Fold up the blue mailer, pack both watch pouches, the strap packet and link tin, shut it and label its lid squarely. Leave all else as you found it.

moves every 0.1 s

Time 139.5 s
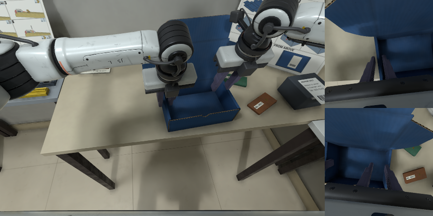C554 R553597345496597524599500517038e616529284 L505609334496597524598500520024e434546303 E500554

R513479496 L500516500
R504493499 L500506500
L500501500
L500500500500500500488
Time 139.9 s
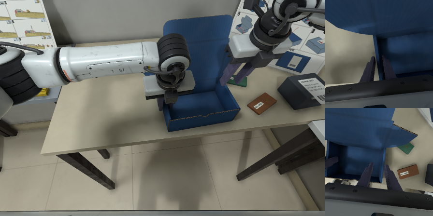C554 R557591344496597524598500517038e619527282 L505613334496597524598500520024e434548303 E500554

hold
hold
hold
hold
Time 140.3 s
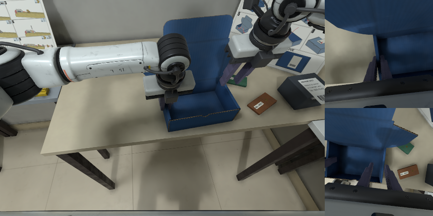C554 R557591344496597524599500517038e619527282 L505613334496597524598500519012e435548303 E500554

hold
L498500501
L490500505500501500500
L481500509500503500500
L477500511500504500500
